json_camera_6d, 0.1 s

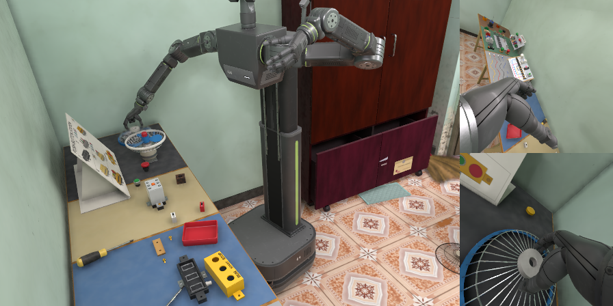R -526 -140 2026, 9 87 49, -99 15 -8, 64, tips 12 1 104, 20 78 105, 5 78 105, -8 34 55, -18 33 50. L 109 -282 1035, -95 24 20, -5 -76 65, 81, tips 13 10 103, 18 -89 104, 3 -89 105, -11 -90 102, -24 -88 86. Base. Camera 891, -9 -87 -49
{"right": {"position": [-0.526, -0.140, 2.026], "rotation": [0.143, 0.474, -0.869, -0.985, 0.152, -0.080], "gripper": 0.064, "thumb": [0.012, 0.001, 0.104], "index": [0.020, 0.078, 0.105], "middle": [0.005, 0.078, 0.105], "ring": [-0.008, 0.034, 0.055], "little": [-0.018, 0.033, 0.050]}, "left": {"position": [0.109, -0.282, 1.035], "rotation": [-0.306, -0.606, -0.734, -0.053, -0.759, 0.649], "gripper": 0.081, "thumb": [0.013, 0.010, 0.103], "index": [0.018, -0.089, 0.104], "middle": [0.003, -0.089, 0.105], "ring": [-0.011, -0.090, 0.102], "little": [-0.024, -0.088, 0.086]}, "base": [0.000, 0.000, 0.000]}

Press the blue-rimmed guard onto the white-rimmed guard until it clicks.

{"right": {"position": [-0.527, -0.140, 2.026], "rotation": [0.143, 0.475, -0.868, -0.985, 0.151, -0.079], "gripper": 0.060, "thumb": [0.012, 0.005, 0.104], "index": [0.020, 0.074, 0.105], "middle": [0.005, 0.075, 0.105], "ring": [-0.008, 0.034, 0.055], "little": [-0.017, 0.033, 0.049]}, "left": {"position": [0.109, -0.282, 1.035], "rotation": [-0.305, -0.606, -0.734, -0.053, -0.759, 0.649], "gripper": 0.081, "thumb": [0.013, 0.010, 0.103], "index": [0.018, -0.089, 0.104], "middle": [0.003, -0.089, 0.105], "ring": [-0.011, -0.090, 0.102], "little": [-0.024, -0.088, 0.086]}, "base": [0.000, 0.000, 0.000]}
